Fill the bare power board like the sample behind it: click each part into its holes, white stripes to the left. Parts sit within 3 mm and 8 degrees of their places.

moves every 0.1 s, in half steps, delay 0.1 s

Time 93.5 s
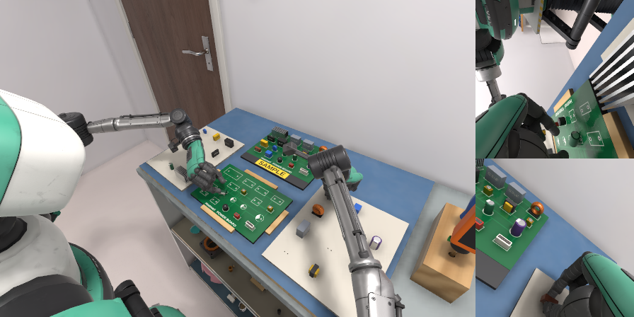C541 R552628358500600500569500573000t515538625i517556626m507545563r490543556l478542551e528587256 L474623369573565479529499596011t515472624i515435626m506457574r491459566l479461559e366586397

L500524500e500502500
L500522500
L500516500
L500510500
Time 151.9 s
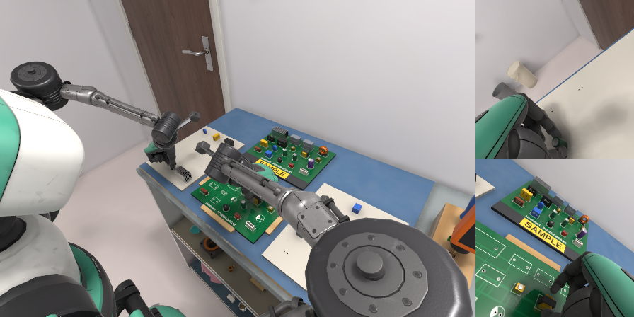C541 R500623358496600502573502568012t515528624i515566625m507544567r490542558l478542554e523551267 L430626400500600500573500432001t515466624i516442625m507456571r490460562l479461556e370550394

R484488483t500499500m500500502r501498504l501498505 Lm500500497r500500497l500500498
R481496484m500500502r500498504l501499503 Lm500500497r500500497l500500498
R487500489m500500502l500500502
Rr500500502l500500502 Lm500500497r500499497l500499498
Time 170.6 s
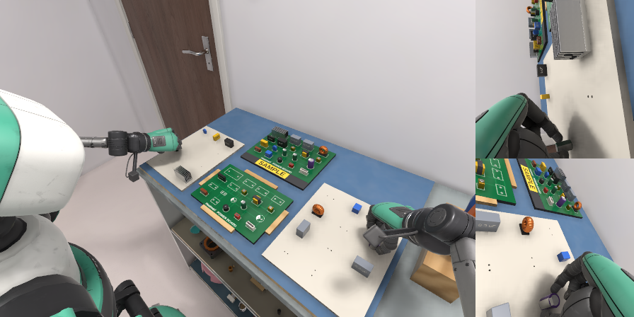C541 R565626322500600500498500600014t515527625i515567625m506544574r490540566l478539559e525569227 L430625424499565576400506493006t516471624i516445626m506455563r490457556l478459551e323578377

L500496500t500502500i499497500
L500486500t500506500i499489500m500502503r500501504l500501503
L501476498t500504500m500501504
L501464498t500501500m500501508r500502507l501502506
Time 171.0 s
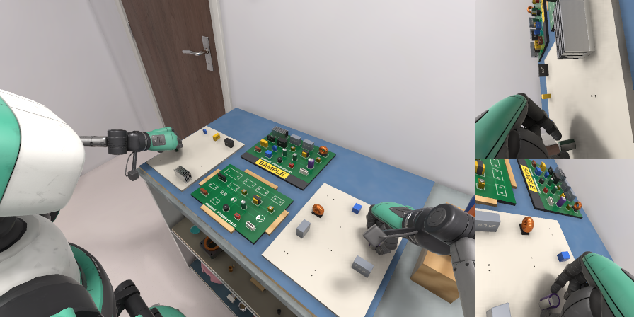C541 R565626322500600500498500600014t515527625i515567625m506544574r490540566l478539559e525569227 L430623424499565576400506493014t515476624i516437626m506456565r490458558l478459553e323578377

L500456500t500497500m500499505l501501504
L500458500m500500503r500500504l500500502
L500466500m500500502r500500502l500500502
L500480500m500500502r500500502
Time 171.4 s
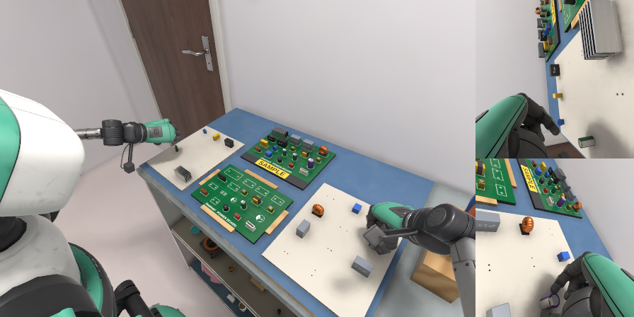C541 R565626322500600500498500600014t515527625i515567625m506544574r490540566l478539559e525569227 L430615423499565576400506493013t516473624i515434626m506456570r490459564l478460557e323577376

Lm500500502
L500498500m500500502r500500502l501500502
Lm500500502r500501501
Rt500504500i500498500 Lt500502500i500497500m500500502
Rt500506500i500496500 L499500502496490500500t500504500i500495500
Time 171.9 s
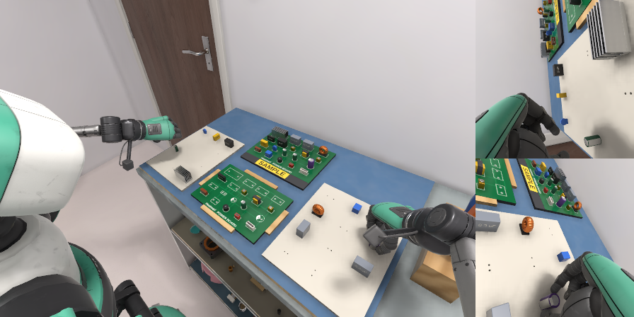C541 R565626322500600500498500600013t515527625i515567625m506544574r490540566l478539559e525569227 L430614424499565576400505493013t516473624i515433626m506456573r490460566l479461559e323577376

R499500502502500501500 L500500504491476500500
Rt500505500i501496500 L502500505483456498500
R502500501t500503500i501496500 L504500506478440496500
Rt500500499i500496500 L505500507477430493500
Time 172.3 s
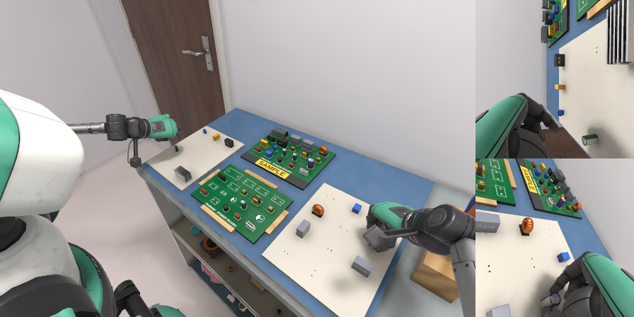C541 R565626322500600501498499600007t515532625i516563625m506544574r490540566l478539559e525569227 L429614424480573565406506466019t515477624i515429626m506456574r490460566l479461559e331575384

Rt500505498i500497499r500500499 L504500509477424488500e588472553
Rt501510497i501493498m500500498r500500497l501500498 L504500509479424485500
Rt502515496i502489496m500500497 L502498510481424484500
Rt501514496r500500497l501501497 L501500507483424480500
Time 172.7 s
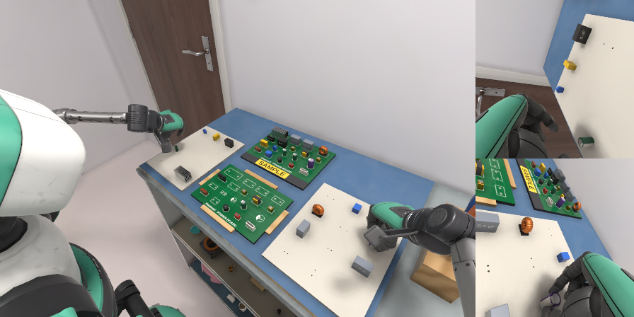C541 R565626322500600501498499600005t515533624i516562625m506544573r490540564l479539558e526569227 L429615425462585536438505422019t515477624i515429626m506456574r490460566l479461559e347570393

Rm500500497r500500497 L498500508487424478500
Rm500500497r500500497l500500498 L498502508490426475500
Rm500500497r500500497l500500498 L496502507493426474500e539496511
Rm500500497r500500497l500500498 L497502505496426473500e534494508
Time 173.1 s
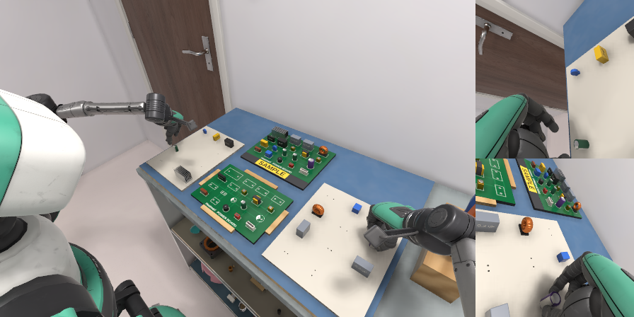C541 R565626322500600500498500600005t515533624i516562625m506544569r490540561l479540555e526569227 L429616425466594508487504401019t515477624i515429626m506456574r490460566l479461559e356570396

L495502506499426470500
Rm500500497r500501497l500501498 L494504504503426472500
L494506504506426474500
Ri502488496m500500497l500501498 L496506503511426474500e521498504
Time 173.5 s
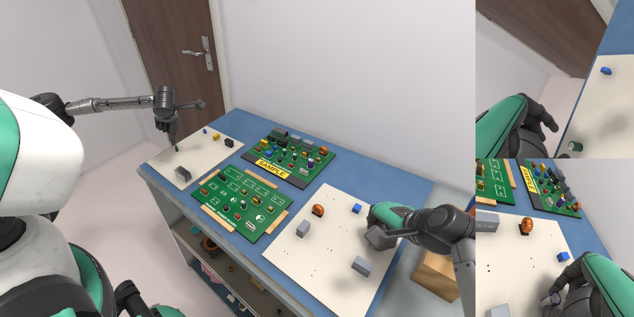C541 R565626322500600501498499600005t515533624i516562625m507544566r490541558l479541553e525569227 L429617425485599496540502408019t515477624i515429626m506456574r490460566l479461560e361571397

L495510502512430477500e517484502
Rt502513496m500501498r499501499 L495512502511448483500e515480501
L495514502507466490500e509484500
L497508501504484496500
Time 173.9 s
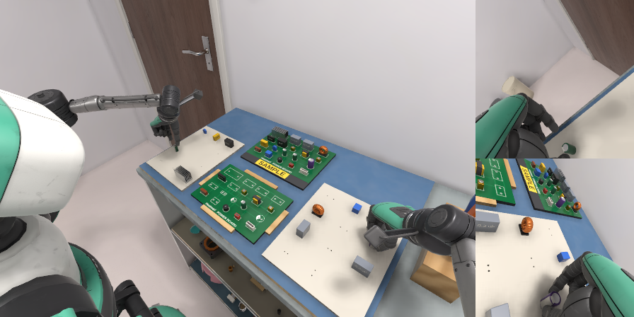C541 R565626322500600501498499600005t515533624i516562625m507545564r490541557l478541552e526569227 L429620426499600500572501430019t515477624i515429626m506456574r490460566l479461560e363568397

Rm500500499r500501499l500501499
L499500497500500500500
L500500500
L500502500t500497500i500504500
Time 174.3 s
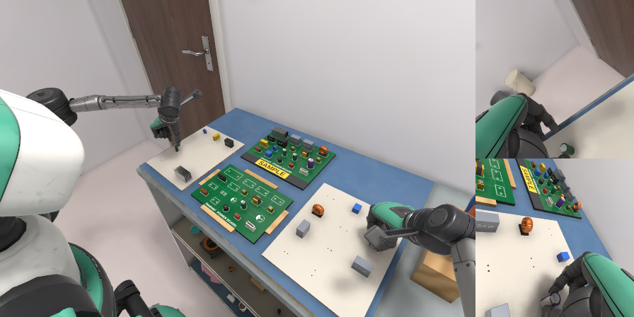C541 R565626322500600501498499600005t515533624i516562625m507545563r490542556l478542551e525569227 L429620426500600501573501432019t515477624i515429626m506456574r490460566l479461560e363567397

R500492500 L499514497498500499500t500495500i500506500
R500484500 L499526493
R500470500 L498528495i500504499
R500462500 L499522497t500493499i501508498m500500498r500499498l500500499
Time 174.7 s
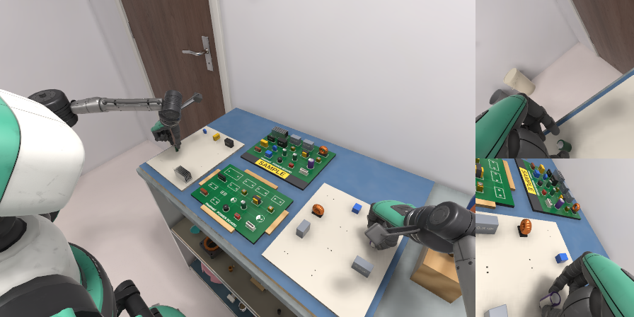C541 R565623322500600501498499600005t515533624i516562625m507545563r490542556l478542551e525568227 L429624425500600500573500432011t516472624i516435626m506456574r490460566l479461560e363569397

R500464500 L498512499t499500500i500502500m500500501r499500500l500501500
R500472500 Lt500496499i500505499m500500499r500500499l500500499
R500484500 L500500500t500502501i499496501m500500501r500500501l500500501
hold
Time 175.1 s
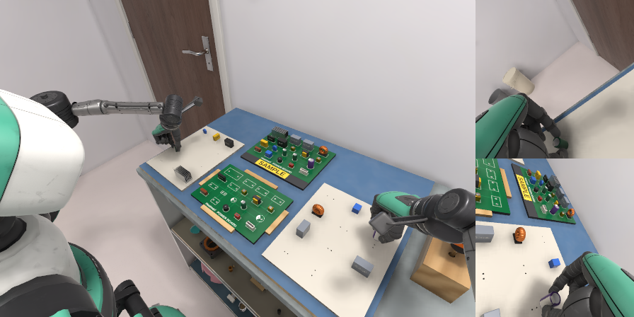C541 R565618322500600501498499600005t515533624i516562625m507545563r490542556l478542551e525567227 L428626425500600500573500432006t515469624i516439625m506456573r490460565l479461559e363569397

hold
hold
R489486504500508500500 L500498500t500496500i500503500
R474476507500518500500 L500496500499502497500t500493500i501505500
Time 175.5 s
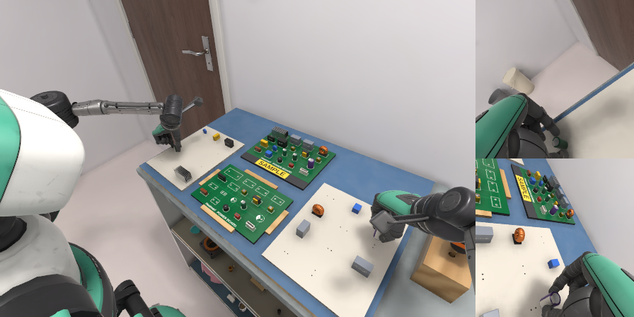C541 R564617322500600500500500600005t515533624i516562625m507545563r490542556l478542551e525567227 L429626425500600500573500432009t515470625i515436626m507456574r490460566l479461560e363569397

R447476516503536499500 Li501506500
R421488523504554497500 Lt500494500i501506500
R407494529506564496500 Lt500498499i500502499
R403500532505566498500e496484500 Lt500493498i500506498m500500499r500500499l500500499
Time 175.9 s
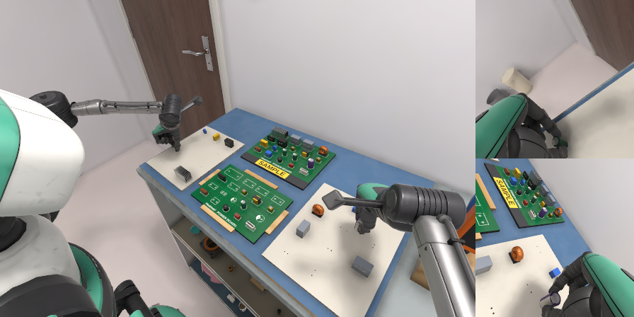C541 R550614327502600502532497595005t515533624i516562625m507545563r490542556l478542551e523566221 L429626425501600500573499431002t515466625i516440626m506456574r490460566l479461560e363569397

R403504532505568498500e507478526 Lt501488496i501511496m500500497r500500497l500500497
R402506536504570496500 Lt501486495i502513495l501500497
R396508537504574496500 Lm500500497r500500497
R392510542505578494500 Li502513496m500500497r500500497l501499497
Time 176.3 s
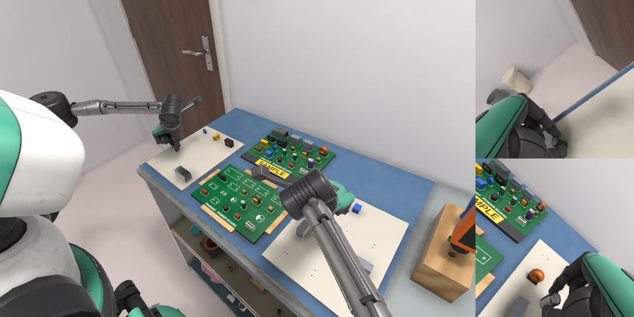C541 R530615334506600504573493568005t515533624i516562625m507545563r490542556l478542551e526560232 L429626425501600500573499431001t515464624i516441625m507456571r490460563l479461557e363570397

R386516544505582494500 Lt501486496m500500497
R386522544503582495500e480458700 Lm500500497r500500497
R393526540500576496500 Lm500500497r500500497l500500498
R421532528500556496500
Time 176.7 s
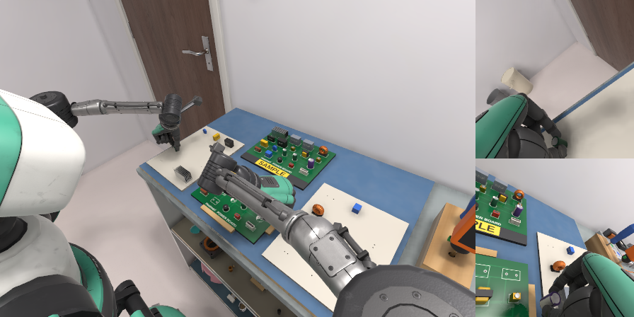C541 R508619343512599501598488519005t515533624i516562625m507545563r490542556l478542551e523553269 L429626425501600500573499431001t515464625i516441626m507456568r490460559l479460554e363570397

R453532517499532497500e469502585 Lm500500497r500499497l500500498
R484522505500514500500
R495506502 Lm500500497l500499498
R498502499
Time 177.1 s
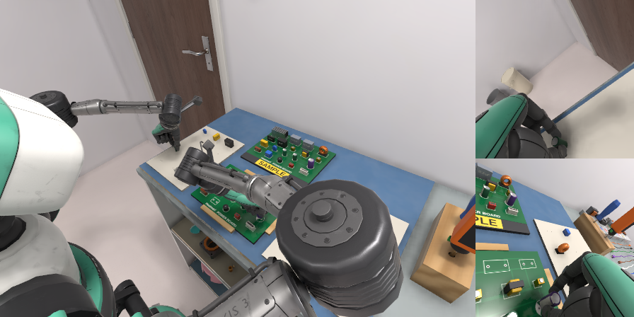C541 R502624345513599499599487504005t515533624i516562625m507545563r490542556l478542551e519553280 L429626425501600500573499431001t515464625i516441626m507456565r491459557l479460552e363569397

Rt503513496i501488496r500501500 Lm500499498r499499499
L500498500
R501500498499500502500 L500490500
R501502498498502504500 L500480500
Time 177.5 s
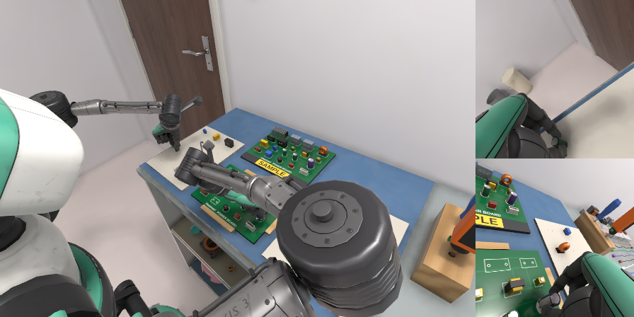C541 R502624345513599499599488504005t517533624i515562625m507545563r490543556l478542551e519553280 L429625425501600500573499431001t515464625i516441626m507455563r490458556l478459551e363569397

R501504498 L500468500
R501504498 L500462500e501480498
R501504498t500513496 L500466500e497470496
R500506500 L500472500e504476497
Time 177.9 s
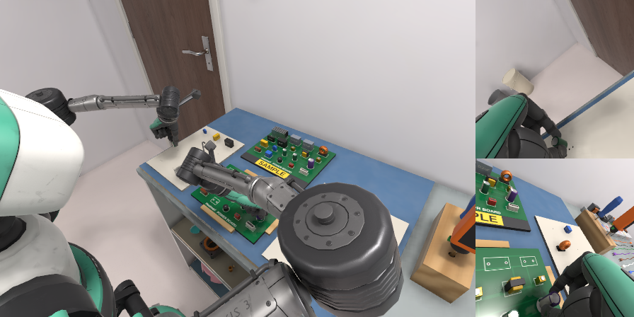C541 R502625344511599498599489503005t517533624i515562625m507545563r490543556l478542551e519554280 L429619425501600500573499431001t515464625i516441626m507455563r490458556l478459551e363565397

R500508500 L501484498
R500512500
L500500500
hold
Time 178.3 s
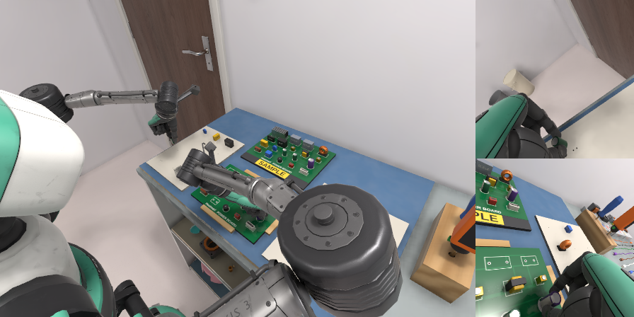C541 R502625345512599499599489503005t516533624i515562625m507545563r490543556l478542551e519554280 L429617425501600500573499431001t515464625i516441626m507455563r490458556l478459551e363564396

hold
R501510498
hold
R500512496
R500514496
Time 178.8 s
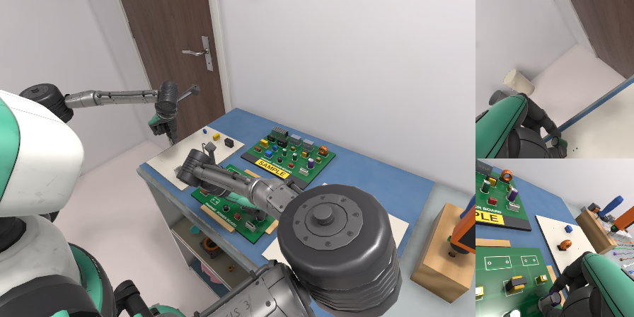C541 R502626345512599499599488503005t516534624i515562625m507545563r490543556l478542551e519555280 L429617425501600500573499431001t515464625i516441626m507455563r490458556l478459551e363564396

hold
hold
R501514498t501513496i502486495
R501516498t502514496i503484495
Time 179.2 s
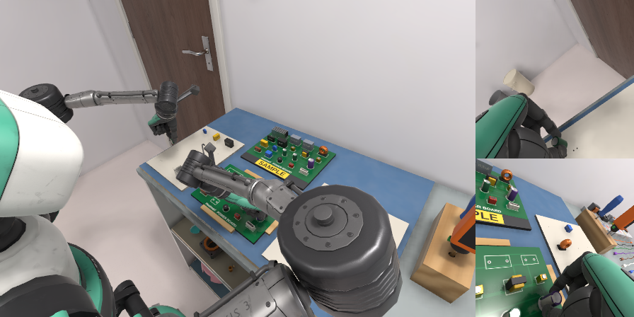C541 R502626344512599499599488503005t516534624i515562625m507545563r490543556l478542551e519555280 L429617425501600500573499431001t515464625i516441626m507455563r490458556l478459551e363564396

R501518498
R502520496
hold
Rt501514496
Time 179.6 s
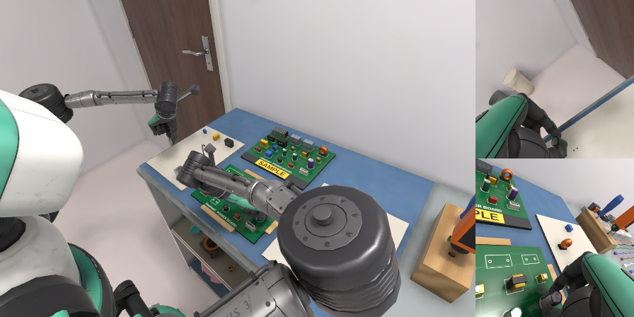C541 R502627344512599499599488503004t516534624i516562625m507545563r490543556l478542551e519555281 L429617425501600500573499431001t515464625i516441626m507455563r490458556l478459551e363564396

hold
hold
R502516496t502519494i503480493
R502518496t502520493i503479492
hold
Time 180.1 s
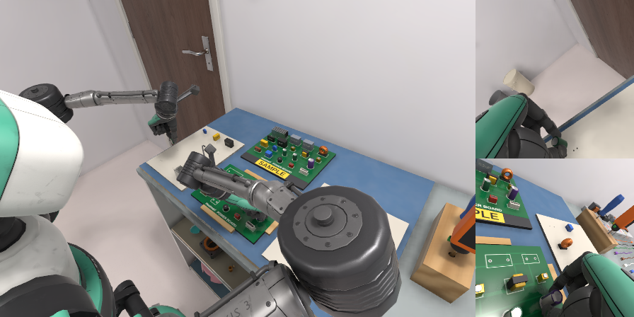C541 R502627344512599499599488503004t516534624i517562625m507545563r490543556l478542551e519555281 L429617425501600500573499431001t515464625i516441626m507455563r490458556l478459551e363564396

R502518496
hold
hold
R502520496t502524491i504474489
R503524495t502525490i504473488
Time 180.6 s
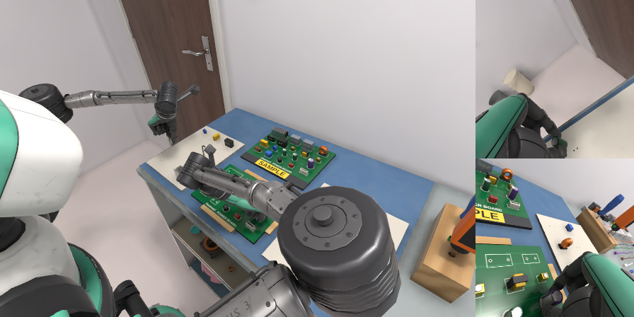C541 R502627344512599499599488503004t516534624i516562625m507545563r490543556l478542551e519555281 L428617425501600500573499431001t515464625i516441626m507455563r490458556l478459551e363564396

R501524494t502527489i504474489
hold
hold
hold
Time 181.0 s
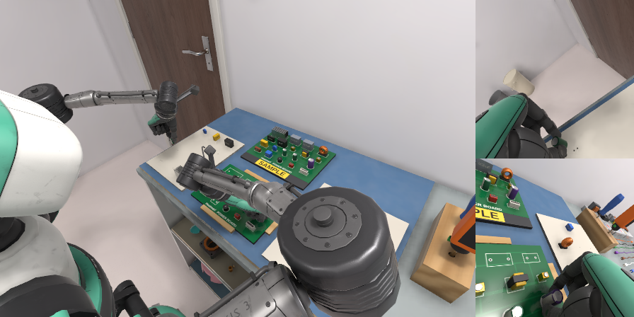C541 R501627344512599500599488503004t516535624i516562625m507545563r490543556l478542551e519556281 L428617425501600500573499431001t515464625i516441626m507455563r490458556l478459551e363564396

R503526495t503529487i505471487
R503528495t503530486
R503528495
R503526495t503526488 Lt502488496i502511496r500499500l500499500
Li502512496
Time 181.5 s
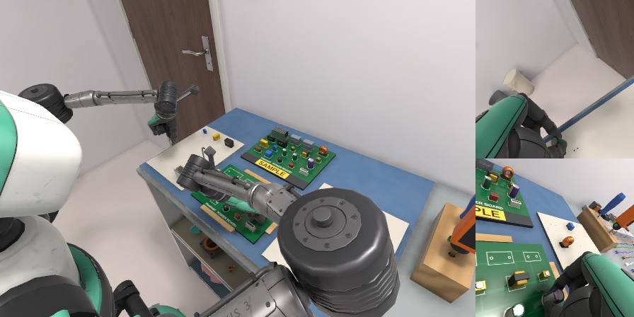C541 R501628344512599500599488503000t516540622i516561625m507545563r490543556l478542551e520556281 L428617425501600500573499431000t515461624i516444625m507455563r490458556l478459551e363564396

Lt501489496
Lt501493498i501507498
Lt501496499i501505499m500500501
R504522496t502522490i505472487 Li501505498m500501502r500500501l500501501
